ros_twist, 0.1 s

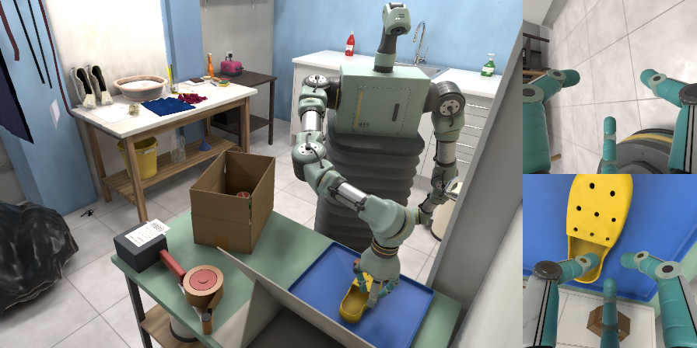R 606 -34 853, 0 0 -100, 69 72 0, 32, tips 0 -24 147, 21 12 147, -21 12 147. L -311 293 454, -78 -12 -61, 19 88 -43, 80, tips 0 48 147, 41 -24 146, -42 -24 146. Base. Camera 1233 -235 1544, -86 -12 -50, -15 99 1

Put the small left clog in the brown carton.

right_twist: {linear: {x: 0.007, y: -0.004, z: -0.074}, angular: {x: 0.00, y: 0.00, z: 0.00}}
right_gripper: {position: 0.032}
right_thumb: {thumb_x: 0.000, thumb_y: 0.000, thumb_z: 0.000}
right_index: {index_x: 0.000, index_y: 0.000, index_z: 0.000}
right_middle: {middle_x: 0.000, middle_y: 0.000, middle_z: 0.000}
left_twist: {linear: {x: 0.000, y: 0.000, z: 0.000}, angular: {x: 0.00, y: 0.00, z: 0.00}}
left_gripper: {position: 0.080}
left_thumb: {thumb_x: 0.000, thumb_y: 0.000, thumb_z: 0.000}
left_index: {index_x: 0.000, index_y: 0.000, index_z: 0.000}
left_middle: {middle_x: 0.000, middle_y: 0.000, middle_z: 0.000}
cmd_vel: {linear: {x: 0.000, y: 0.000}, angular: {z: 0.00}}
